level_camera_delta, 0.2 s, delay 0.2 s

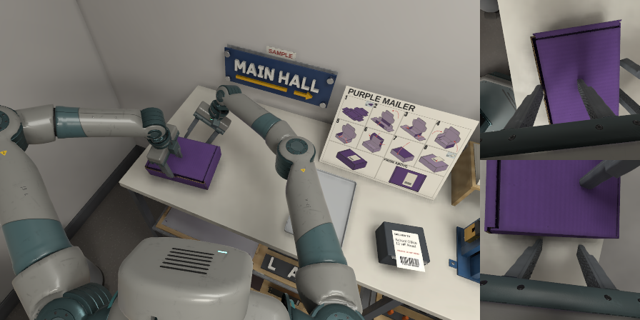R -167 880 770, -52 85 -3, -82 -49 30, 70. L -227 844 625, 5 98 18, 29 -19 94, 70. Base. Camera 924, 1 79 61, 100 -1 0

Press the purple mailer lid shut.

R501501503500500500500 L499517500500500499502
